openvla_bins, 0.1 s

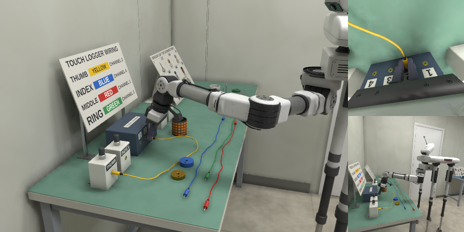R -92 78 1239, -31 85 42, -30 33 -89, 12. Base. Camera 563, -1 -94 -35

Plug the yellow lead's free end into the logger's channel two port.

126 128 128 128 128 128 1 128 128 128
